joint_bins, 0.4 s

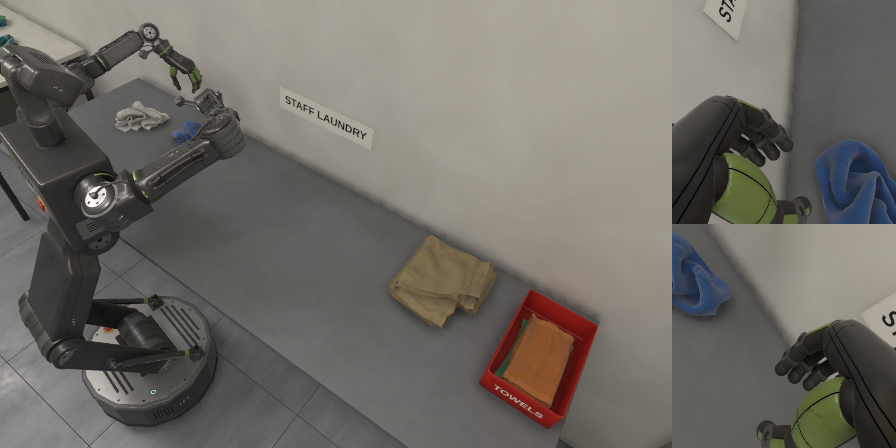R joints 114 18 -114 96 84 -44 49, 515 42 265, 0 1 -100, 80 60 0, 44, tips 15 17 124, 21 76 125, 4 77 125, -13 77 121, -28 78 109. L joints 73 54 -50 68 95 -82 -44, 572 359 267, 1 0 -100, -60 80 0, 43, tips 15 -18 124, 21 -76 126, 4 -76 125, -13 -76 122, -28 -78 109. Torso joints 464. Base. Camera -131 -1109 1235, 50 45 -74, 72 -69 6

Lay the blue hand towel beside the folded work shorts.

128 128 128 128 128 128 128 116 128 128 128 128 128 128 128 128 128 128 128 128 128 128 128 128 128 128 128 128 128 128 114 128 128 128 128 128 128 128 128 128 128 128 128 128 128 128 128 117 195 130
